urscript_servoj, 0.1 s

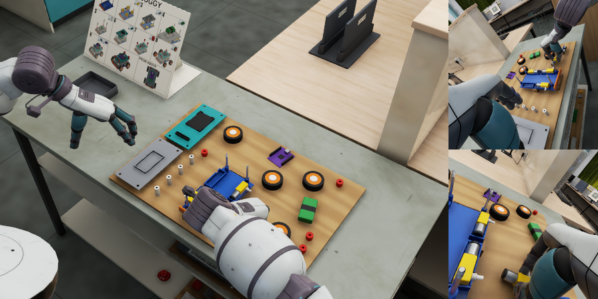R joints 139 46 -97 124 54 -92 99, 735 -137 808, 6 -2 -100, 93 -36 6, 3, tips 21 42 153, 24 76 154, 9 54 80. L joints 130 71 -61 121 100 -78 8, 638 261 985, 0 1 -100, -71 70 0, 119, tips 21 14 152, 30 -130 154, 6 -130 154. Torso joints 198. Base. Camera 111 -545 1905, 54 42 -72, 61 -79 0
servoj([2.4288, 0.8087, -1.6985, 2.1621, 0.9475, -1.6009, 1.7277]) # right
rq_move(249) # right
set_thumb([0.021, 0.042, 0.153]) # right
set_index([0.024, 0.076, 0.154]) # right
set_middle([0.009, 0.054, 0.080]) # right
servoj([2.2625, 1.2437, -1.0608, 2.1160, 1.7442, -1.3571, 0.1372]) # left
rq_move(0) # left
set_thumb([0.021, 0.014, 0.152]) # left
set_index([0.030, -0.130, 0.154]) # left
set_middle([0.006, -0.130, 0.154]) # left
set_torso([0.198])
set_base([0.000, 0.000, 0.0000])

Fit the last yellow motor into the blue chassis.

servoj([2.4647, 0.8070, -1.6968, 2.1592, 0.9822, -1.6059, 1.7191]) # right
rq_move(254) # right
set_thumb([0.022, 0.054, 0.149]) # right
set_index([0.026, 0.063, 0.151]) # right
set_middle([0.009, 0.055, 0.079]) # right
servoj([2.2639, 1.2443, -1.0598, 2.1162, 1.7454, -1.3580, 0.1372]) # left
set_base([0.000, 0.000, -0.0002])
